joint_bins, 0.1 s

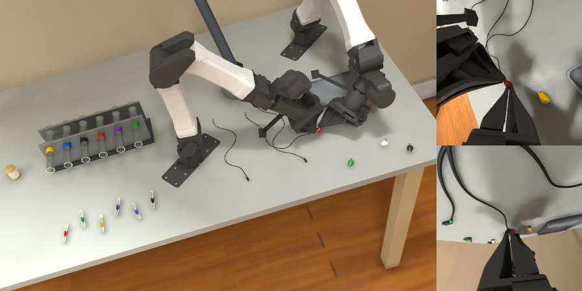R joints 44 -2 138 0 85 -4, 312 -43 28, 44 54 -72, -77 64 1, 5. L joints 32 32 95 43 52 34, 325 -12 33, -21 -59 -78, -5 80 -60, 4. Camera 829 -808 1126, -50 40 -77, 76 62 -17

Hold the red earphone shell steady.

128 129 126 130 128 128 0 128 128 128 128 129 128 0
